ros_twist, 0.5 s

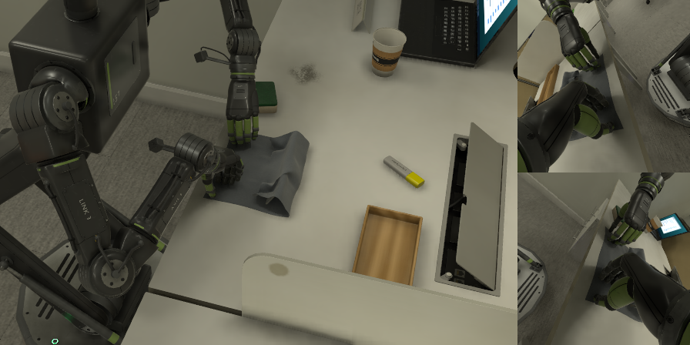R 296 19 766, 10 2 -99, 10 99 3, 31, tips 14 22 125, 21 66 126, 4 68 125, -12 67 122, -27 71 109. L 289 200 766, 9 0 -100, -21 98 -2, 31, tips 15 -21 125, 21 -67 126, 4 -68 125, -12 -68 122, -28 -70 109. Base. Camera 665 -1166 2020, -16 70 -70, 96 27 5

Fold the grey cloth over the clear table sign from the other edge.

right_twist: {linear: {x: 0.002, y: 0.013, z: -0.001}, angular: {x: 0.00, y: 0.00, z: 0.00}}
right_gripper: {position: 0.008}
right_thumb: {thumb_x: -0.001, thumb_y: 0.013, thumb_z: 0.000}
right_index: {index_x: 0.000, index_y: -0.022, index_z: 0.000}
right_middle: {middle_x: 0.000, middle_y: -0.017, middle_z: 0.000}
right_ring: {ring_x: 0.000, ring_y: -0.021, ring_z: 0.000}
right_little: {little_x: 0.000, little_y: -0.020, little_z: 0.000}
left_twist: {linear: {x: 0.002, y: -0.013, z: -0.001}, angular: {x: 0.00, y: 0.00, z: 0.00}}
left_gripper: {position: 0.012}
left_thumb: {thumb_x: 0.001, thumb_y: -0.009, thumb_z: 0.000}
left_index: {index_x: 0.000, index_y: 0.020, index_z: 0.000}
left_middle: {middle_x: 0.000, middle_y: 0.017, middle_z: 0.000}
left_ring: {ring_x: 0.000, ring_y: 0.017, ring_z: 0.000}
left_little: {little_x: 0.002, little_y: 0.020, little_z: 0.000}
cmd_vel: {linear: {x: 0.000, y: 0.000}, angular: {z: 0.000}}
